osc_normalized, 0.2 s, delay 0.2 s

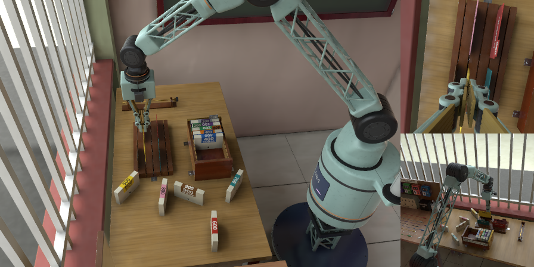R 858 -203 183, 1 0 -100, -100 -1 -1, 1. Base. Camera 798 876 1156, -12 -71 -69, -99 14 2

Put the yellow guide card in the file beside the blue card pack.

[-0.178, 0.034, 0.070, 0.019, 0.003, 0.332, 1.00, 0.000, 0.000, 0.000]
